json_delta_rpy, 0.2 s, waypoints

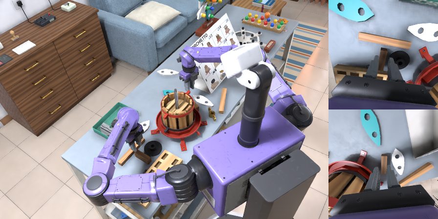R 630 -132 129, -2 3 -100, 22 -98 -3, 22. L 473 268 89, 0 0 -100, 41 -91 0, 28. Base. Camera -359 457 1206, 63 -27 -73, -49 -87 -10

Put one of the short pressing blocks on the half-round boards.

{"right": {"position": {"x": 2.5, "y": -1.3, "z": -38.2}, "rotation": {"roll": -1.6, "pitch": -0.9, "yaw": -11.5}}, "left": {"position": {"x": -0.2, "y": -0.1, "z": 0.3}, "rotation": {"roll": 0.0, "pitch": 0.1, "yaw": 0.0}}}
